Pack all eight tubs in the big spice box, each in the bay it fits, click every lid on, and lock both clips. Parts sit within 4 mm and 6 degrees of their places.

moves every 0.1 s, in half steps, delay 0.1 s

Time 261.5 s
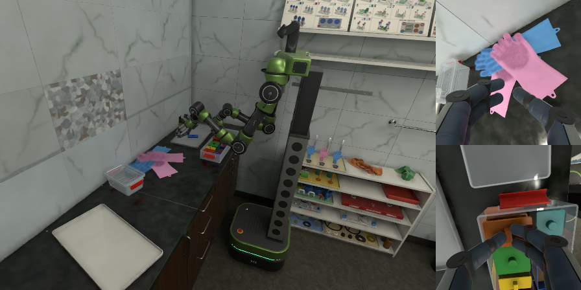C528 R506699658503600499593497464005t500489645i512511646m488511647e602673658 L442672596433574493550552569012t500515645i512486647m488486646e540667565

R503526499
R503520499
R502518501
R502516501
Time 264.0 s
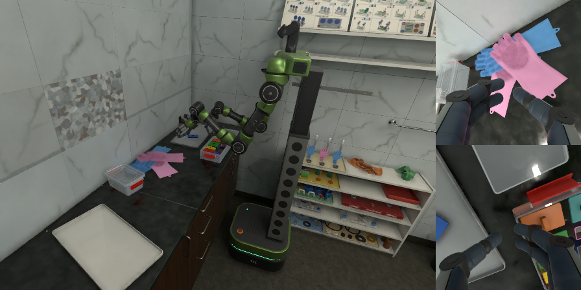C528 R490697669503600498576496435018t500482645i512517647m488517647e587671658 L442672597433574493550552569012t500515645i512486647m488486646e540667565

R371502591502582501500i500501500
R376514590502580501500
R386526584504574502500
R408540568504560502500
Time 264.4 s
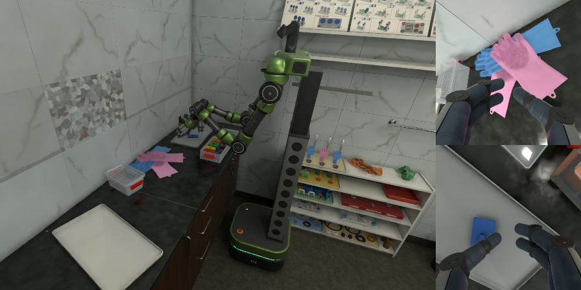C528 R468698684502600497537496407019t500482645i512517647m488517647e561661662 L442672597433574493550552569012t500515645i512486647m488486646e540667565

R435548549504542502500
R464548528502526501500
R483540514
R495524504
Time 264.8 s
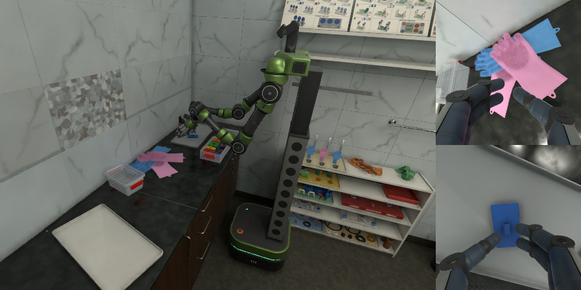C528 R456706692502600498513497401019t500482645i512518647m488517647e545649666 L442672597433574493551552569012t500515645i512486647m488486646e540667565

hold
hold
hold
R503510499499500502500
R503518499
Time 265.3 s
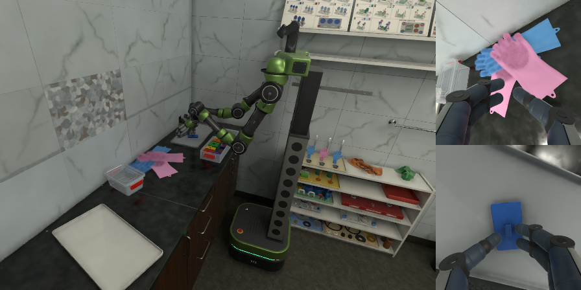C528 R456709692501600498512498401019t500482645i512518647m488517647e544648666 L442672597433574493550552569012t500515645i512486647m488486646e540667565

R503526499499500502500
R502526501
R502518501
hold
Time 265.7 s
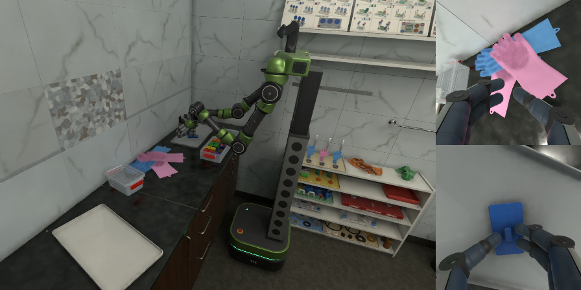C528 R456713692500600497512497401019t500482645i512518647m488517647e544648666 L442672597433574493550552569012t500515645i512486647m488486646e540667565

hold
Rt500503500i500496500m500496500
Rt500504500i500495500m500495500
Ri500495500m500495500
Rt500504500i500495500m500495500
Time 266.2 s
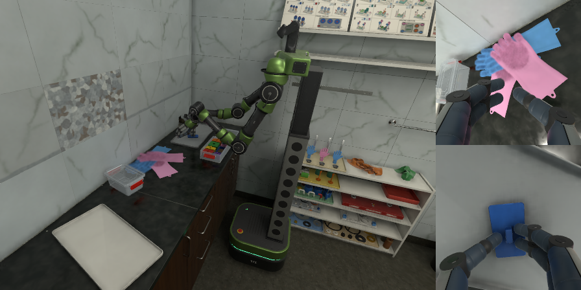C528 R456714693500600497512497401015t500483645i512515647m488515647e544648666 L442672597433574493550552569012t500515645i512486647m488486646e540667565

Rt500504500i500495500m500495500
Rt500504501i500499500m500499500
Rt500504500m500501499
Rt500502499i500497499m500497499
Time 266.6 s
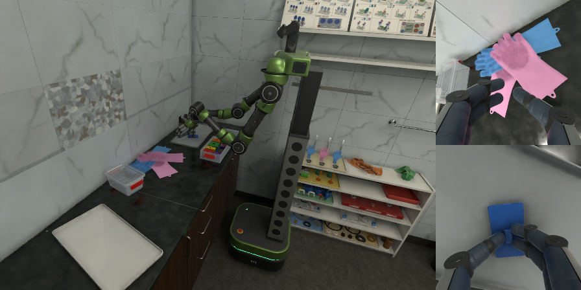C528 R456714692500600497512497401008t500487646i512512647m488512647e544648666 L442672596433574493550552569012t500515645i512486647m488486646e540667565

R503502499t500505497i500492497m500492497
Rt500508496i500489496m500489497
Rt500509496m500490496
Rm500491497
hold
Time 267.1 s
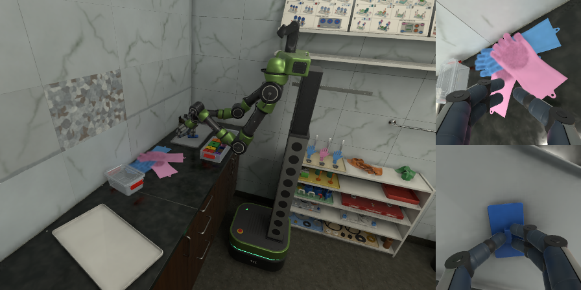C528 R456714692500600497512497401005t500488645i512511647m488510647e544648666 L442672596433574493550552569012t500515645i512486647m488486646e540667565

hold
R502488501
R503472499
R504442497
R509420491499498502500
R526410469500486500500
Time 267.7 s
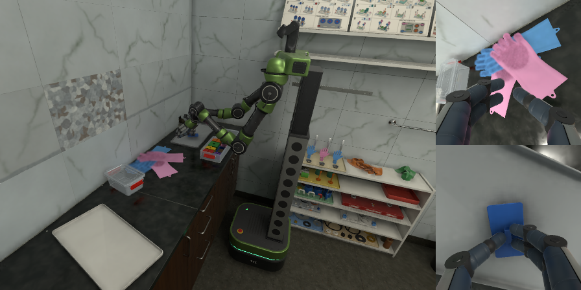C528 R456710692500600497512497401005t500488645i512510647m488510647e544648666 L442672597434574493551552569012t500515645i512486647m488486646e540667565

R548416444500474500500
R573434412500460500500
R589452391500452500500
R600472375500446500500
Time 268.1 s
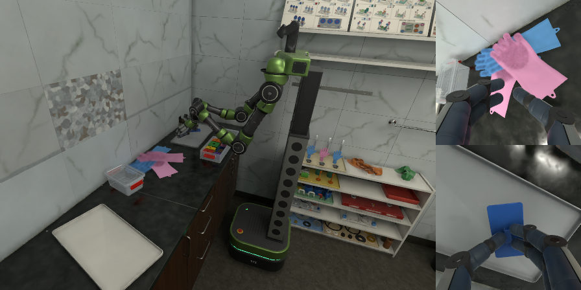C528 R462696684499600497524498403005t500488645i512510647m488510647e552655662 L442672597434574493551552569012t500515645i512486647m488486646e540667565

R605486370500442500500
R605496370500442500500
R605500370498440499500
R605500370498442499500
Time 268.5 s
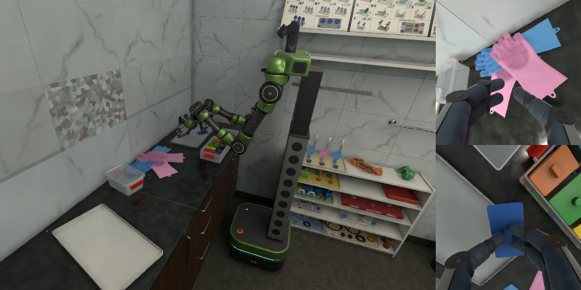C528 R479692663500600498555498416005t500488645i512510647m488510647e570665655 L442672596433574493550552569012t500515645i512486647m488486646e540667565

R606500369498440499500
R605502370498442499500
R603506374498442499500
R593510387498448499500
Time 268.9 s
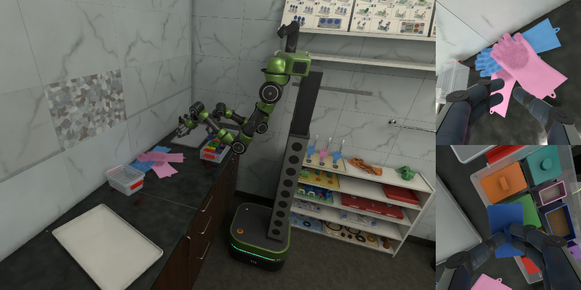C528 R497692641500600498580498440005t500488645i512510647m488510647e587671653 L442672596433574493550552569012t500515645i512486647m488486646e540667565

R579514404498456499500
R556518430498470499500
R536518456498480499500
R519512478
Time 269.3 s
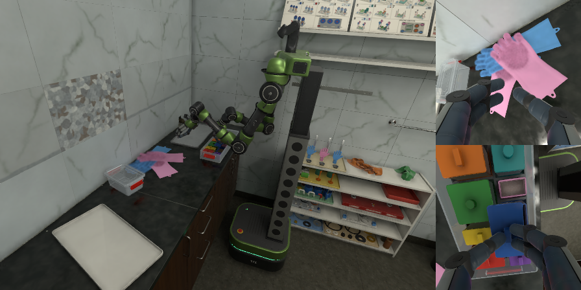C528 R511694623501600498593498463005t500488645i512510647m488510647e598672654 L442672596433574493550552569012t500515645i512486647m488486646e540667565

R509506491
hold
hold
hold
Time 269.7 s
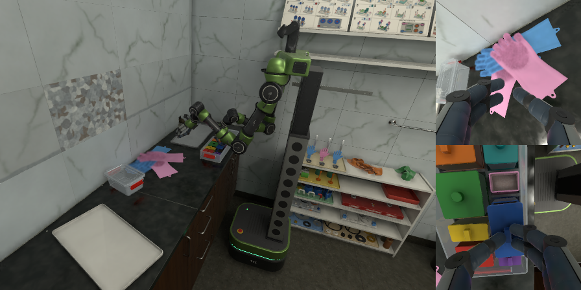C528 R513696621502600497595498468005t500488645i512510647m488510647e599673654 L442672597433574493550552569012t500515645i512486647m488486646e540667565

R502508501
R502518501499502497500
R502530501
R502536501
R503534499
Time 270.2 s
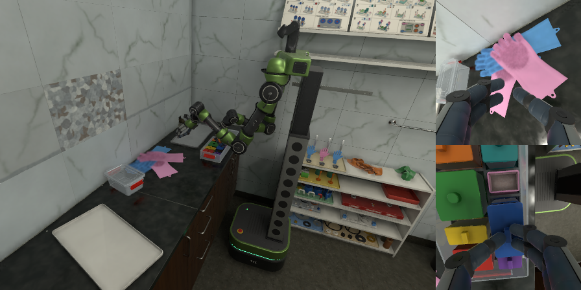C528 R513698621503600497594497467005t500488645i512510647m488510647e600673654 L442672596433574493550552569012t500515645i512486647m488486646e540667565

R503526499
R503520499
R502516501
R502516501
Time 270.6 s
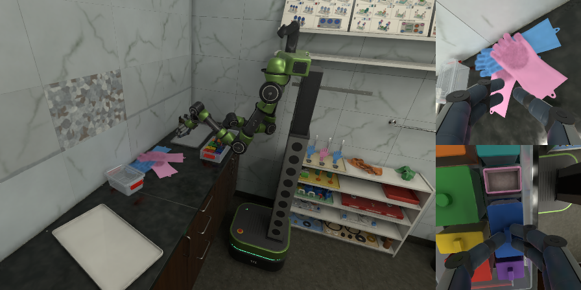C528 R513703621503600497594496467005t500488645i512510647m488510647e601673655 L442672596433574493550552569012t500515645i512486647m488486646e540667565

R502520501
hold
hold
hold
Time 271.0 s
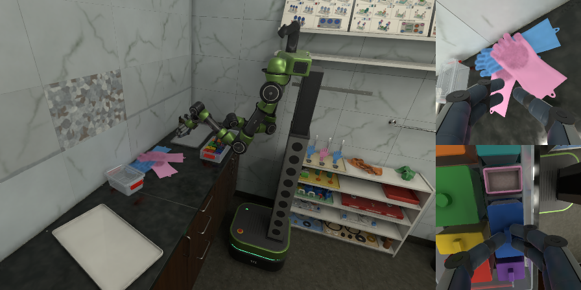C528 R513704621502600497594497467005t500488644i512511646m488510647e601673655 L442672597433574493550552569012t500515645i512486647m488486646e540667565

R502510501t500504499i500496499m500496499
R502502501t500499500i500499500m500499500
Rt500498500i500502500m500502500
R502502501t500497500i500503500m500503500
Rt500496500i500504500m500504500
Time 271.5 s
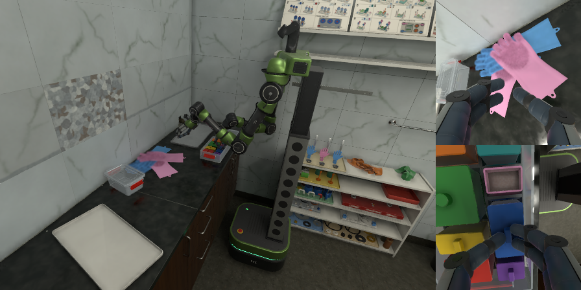C528 R513704621503600497594496467007t500487644i512511646m488511647e601673655 L442672597434574493551552569012t500515645i512486647m488486646e540667565

Rm500503500
hold
R502498501t500497501
R502490501t500497501i500502501m500502501
R501478503502500501500
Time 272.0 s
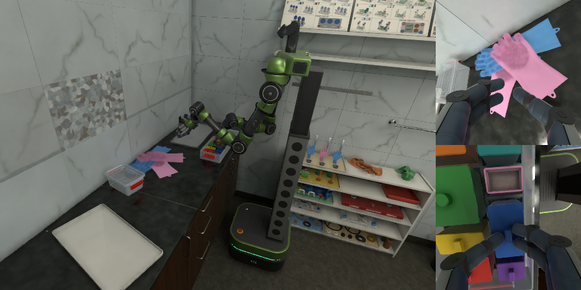C528 R513704621503600497594496467013t500485644i512514646m488514646e601673655 L442672596433574493550552569012t500515645i512486647m488486646e540667565

R495468513501502503500t500499500i500502500m500502500
R488466530502504505500t500500501i500501500
R474472561504508509500
R459478592507510513500t500498501
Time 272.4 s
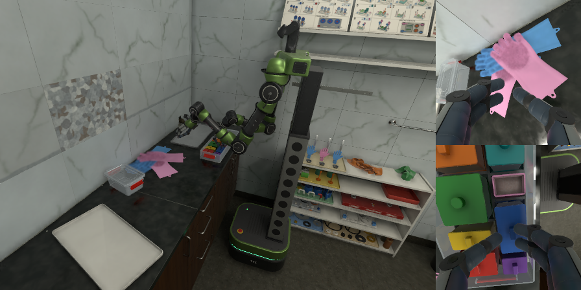C528 R511699624501600498594498465016t500483645i512516646m488516647e600673655 L442672596433574493550552569012t500515645i512486647m488486646e540667565

R448486617508514515500t500500501
R441492634508516518500t500501500
R439496642510516519500t500501500
R438498644512516520500
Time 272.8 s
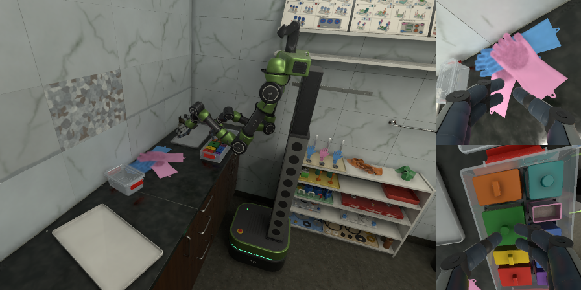C528 R502697644492600502590508458017t500483646i512516647m488517647e600673656 L442672597433574493551552569012t500515645i512486647m488486646e540667565

R435498645514518521500
R435498645514518521500m500499500
R435498645514518521500
R435500645514518521500
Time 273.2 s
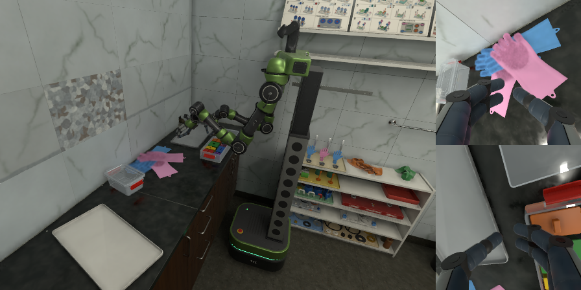C528 R490696669481598510584521450016t500483646i512516647m488516647e598672658 L442672597433574493551552569012t500515645i512486647m488486646e540667565

R433500644515518519500
R434500642515518519500
R434498642516516520500
R436500643516516520500i500499500
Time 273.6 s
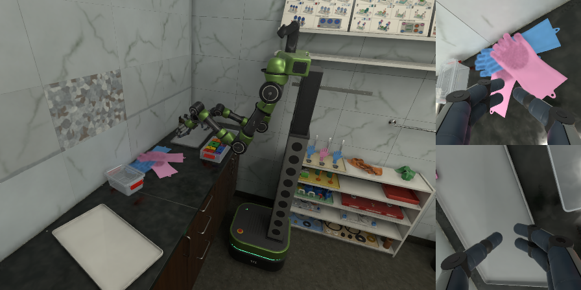C528 R478697694472594519575534444016t500483646i512516647m488516647e590671660 L442672597433574493551552569012t500515645i512486647m488486646e540667565

R435500645517516518500
R435500645517518518500
R433498644518518517500
R432500641516518516500
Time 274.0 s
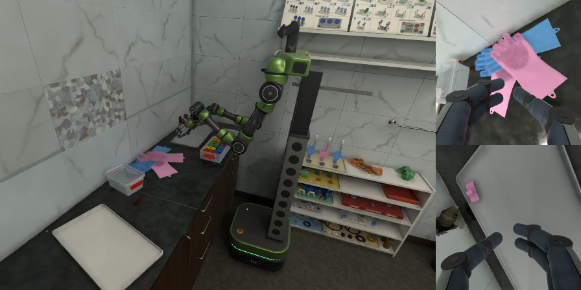C528 R466697719465589531565546440016t500483646i512515647m488516647e580669666 L442672597433574493550552569012t500515645i512486647m488486646e540667565

R432504641516516516500
R434510637516516516500t500501500
R442518623517514514500
R451526603514512512500
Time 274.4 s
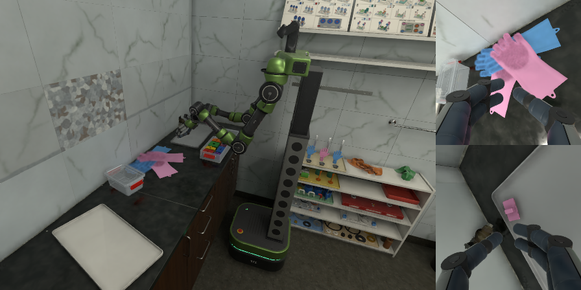C528 R454698744462582543555557439015t500483646i512515646m488516647e567662675 L442672597433574493550552569012t500515645i512486647m488486646e540667565

R465532572511508508500
R477532547508506507500
R488528523
R495520509
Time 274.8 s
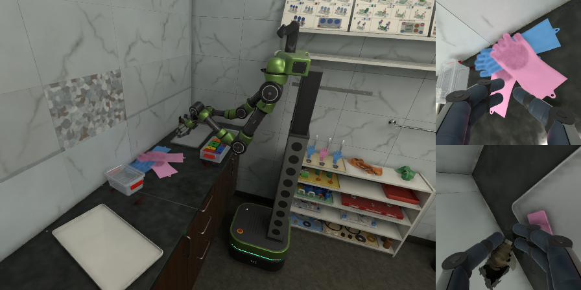C528 R447704757461577550548563440015t500484646i512515646m488516647e556654682 L442672597433574493550552569012t500515645i512486647m488486646e540667565

hold
hold
hold
hold
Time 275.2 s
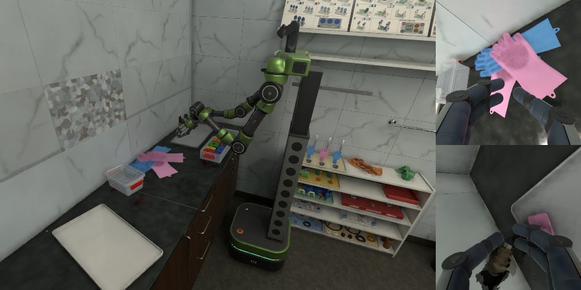C528 R447706757460577550548564440015t500484646i512515646m488516647e554652683 L442672597433574493550552569012t500515645i512486647m488486646e540667565

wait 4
R504504497
R504514497
R504522497
R504522497
R501514498
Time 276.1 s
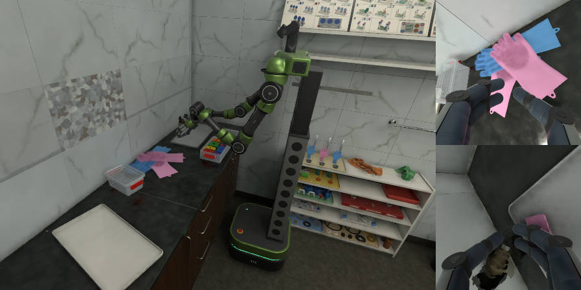C528 R447708757460577550548564440015t500484646i512515646m488516647e553652684 L442672597433574493550552569012t500515645i512486647m488486646e540667565

R504506497
R510502490
R522500480
R535500465
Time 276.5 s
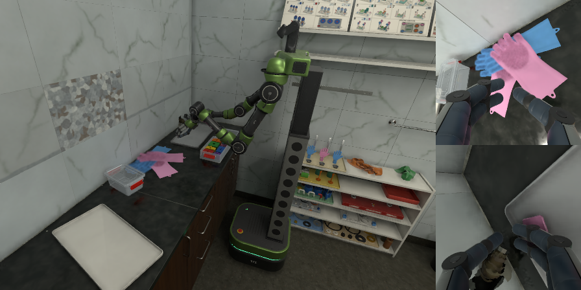C528 R447710757460577550548564440013t500484646i512514646m488515646e553651684 L442672597433574493550552569012t500515645i512486647m488486646e540667565

R546498452
R553498445i500502501
R554496443
R556498444i500501500
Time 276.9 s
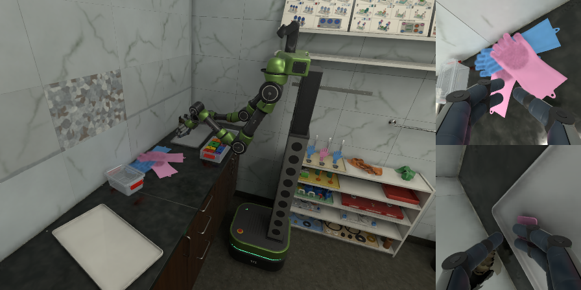C528 R454710750460577550548564440014t500484646i512515646m488515646e562659678 L442672597433574493551552569012t500515645i512486647m488486646e540667565

R556498444
R554498443
R553498445
R545498454
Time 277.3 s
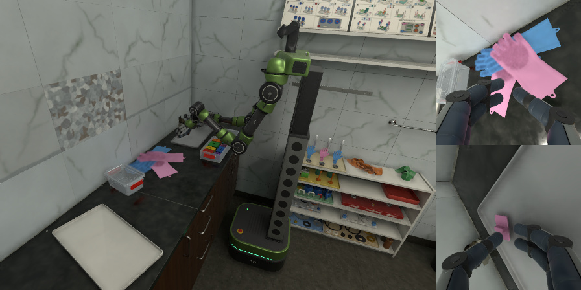C528 R463710741460577550548564440014t500484646i512515647m488515646e574666671 L442672597433574493550552569012t500515645i512486647m488486646e540667565

R534498466
R519498481
hold
hold
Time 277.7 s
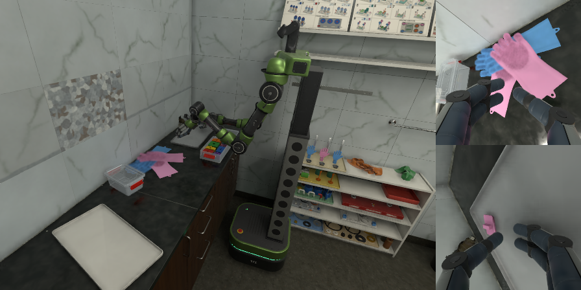C528 R469710734460577550548564440014t500484646i512515647m488515646e581669667 L442672597433574493550552569012t500515645i512486647m488486646e540667565

hold
hold
hold
R503486499 L496490500501500503500
R503470499 L486478504
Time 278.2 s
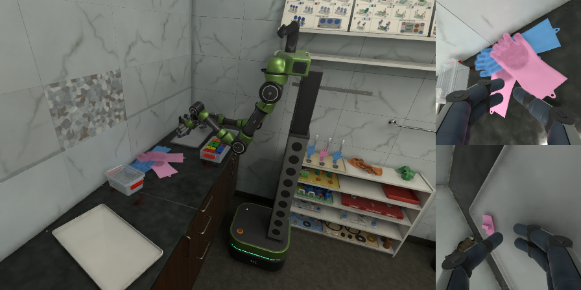C528 R469710734460577550548564440014t500484646i512515647m488515646e582669667 L442672597433574493550552569012t500515645i512486647m488486646e540667565

R501440498 L469456511502498508500
R500416500501500503500 L454434514503498511500
R490400501499500511500 L438408518505500516500
R483402502495502522500 L429386523507500520500
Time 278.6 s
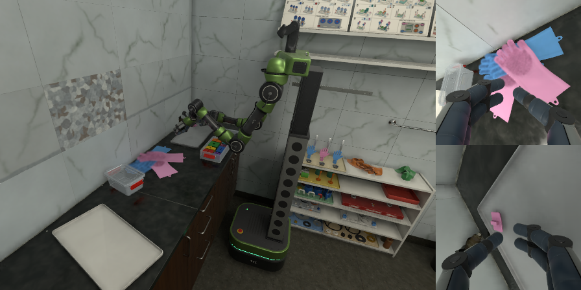C528 R469702734460577550548564440014t500484646i512515647m488515646e582669667 L437666598431572493548553570012t500515645i512486647m488486646e536665566

R469420499481508535500 L426372523509500521500
R459442496463514546500 L427364522508500523500
R449456493445518554500 L430358519506500522500
R445462493438520560500 L436356517506500522500
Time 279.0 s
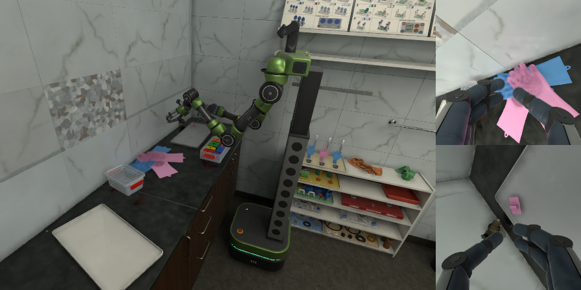C528 R464688734448573544534565432014t500484646i512515647m488515646e580668668 L424645602423564496542555572012t500515645i512486647m488486646e522657571

R444462494434522559500 L443352517508500523500
R446460495434522559500 L448350515508500523500
R448454499432524558500 L457348513508500523500
R450452505433526557500 L463350509506500522500
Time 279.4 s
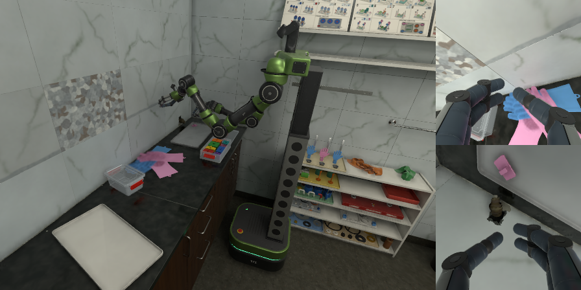C528 R454681732428565525504540409014t500484646i512515647m488515646e575666671 L413620605415553498534557575012t500515645i512486647m488486646e508645575

R452448513433528557500 L471366507506500519500
R456446517433528557500t500499500 L477384504505500516500
R460442524431530556500 L486416501505500512500
R464444528432530554500 L493442501504500509500
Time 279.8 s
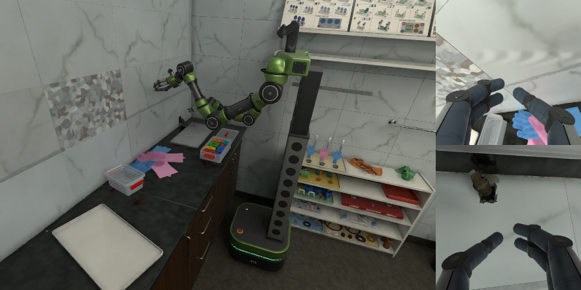C528 R444672733412545515482498402015t500484646i512515647m488515646e569663674 L407596607410544500528558577012t500515645i512486647m488486646e499633578

R470442534431534551500 L498470499502500505500
R473444538431534551500i500501500m500501500
R476446544430536549500 L503494499
R480450549430538549500
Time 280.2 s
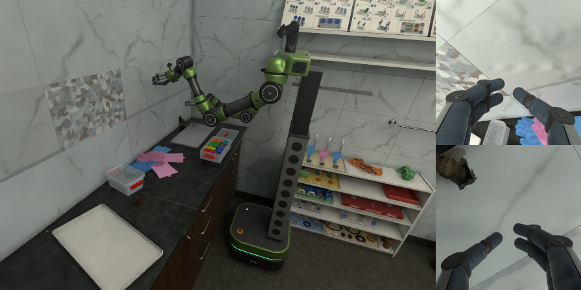C528 R438663739405523519472452417015t500483646i512516647m488515646e564660678 L405589607408540500526558577012t500515645i512486647m488486646e496629578

R487456552430540546500
R491462554430540544500
R494466556430542541500
R497472555428542540500t500499500
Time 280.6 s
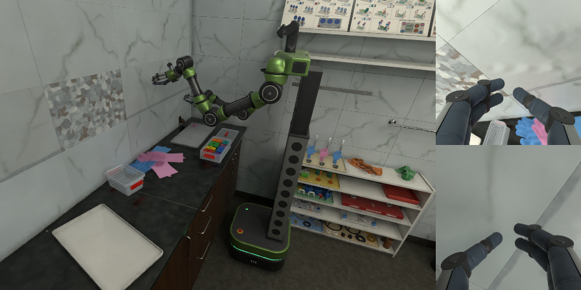C528 R435654748407507536475416452016t500483646i512516647m488516647e558656683 L405589607408540500526558577012t500515645i512486647m488486646e496629579

R502480556427544538500
R504488555426546535500
R509496550426546531500
R512502545426546528500i500501500m500501500
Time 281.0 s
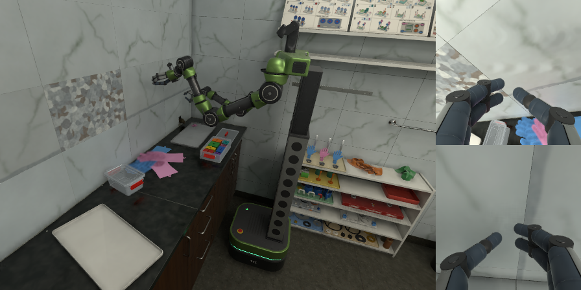C528 R434651759418507557491400498017t500482646i512516647m488516647e553650687 L405589607408540500526558577012t500515645i512486647m488486646e496629579

R513510539425548525500
R516514534425550521500
R517520523424550518500
R519524515424550513500
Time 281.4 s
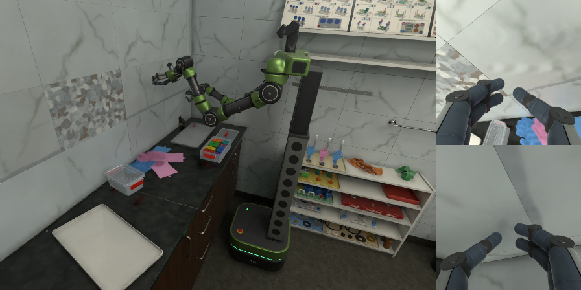C528 R436653767434525571512410542018t500482646i512517647m488517647e548644692 L405589607408540500526558577012t500515645i512486647m488486646e496629579

R522530505422550510500
R527532496422550505500t500499500
R529532484422550501500
R531530476422550496500
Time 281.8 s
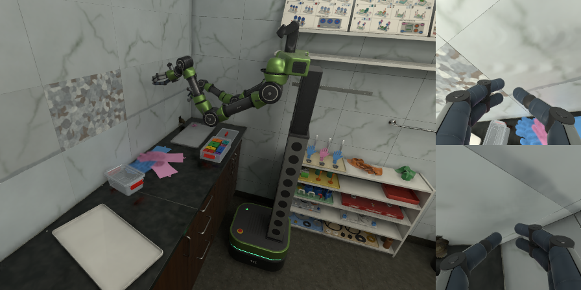C528 R440659769454554570534438571018t500482646i512517647m488517647e544637697 L405589607408540500526558577012t500515645i512486647m488486646e496629578

R533528465422550489500
R535524457423550487500m500501500
R536518447423550483500
R539512441425548479500
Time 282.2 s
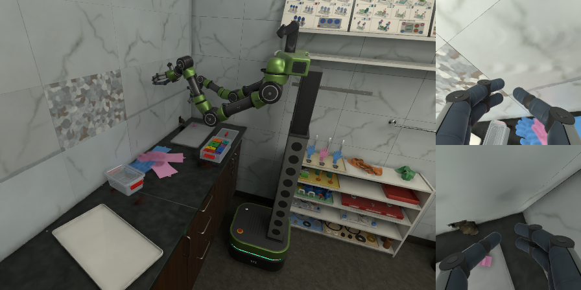C528 R446665763476584548555471578019t500481646i512517647m488517647e541628703 L405589607408540500526558577012t500515645i512486647m488486646e496629578

R536506442433542477500
R532502449443534478500
R524502461459524482500
R518504471473516487500
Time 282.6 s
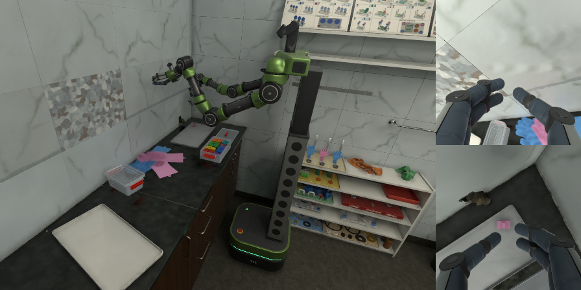C528 R452668753496599514573493568020t500481646i512517647m488518647e538620707 L405589607408540500526558577012t500515645i512486647m488486646e496629578

R512504482485508494500
R507500490
hold
hold
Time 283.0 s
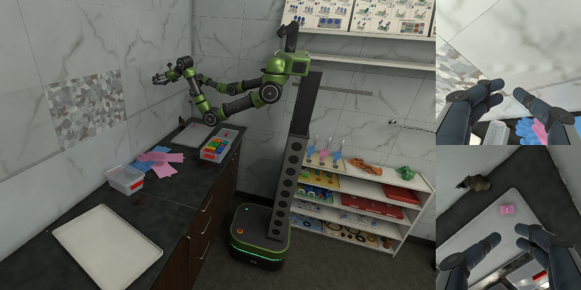C528 R454669749502600501577497563020t500481646i512517647m488518647e537617709 L405589607408540500526558577012t500515645i512486647m488486646e496629579

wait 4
R505498496
hold
hold
R502498496
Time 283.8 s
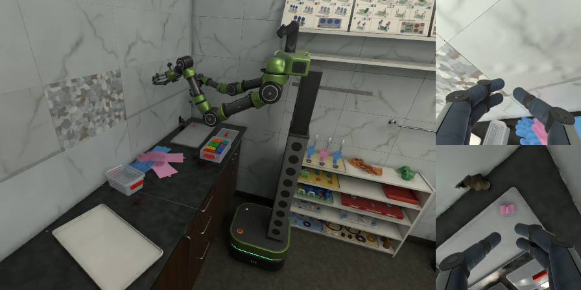C528 R454669749502600501577498563020t500481646i512517647m488518647e538617709 L405589607408540500526558577012t500515645i512486647m488486646e496629579

hold
hold
R504504497 L501506498
R504516497e496508503 L504518497e500516500
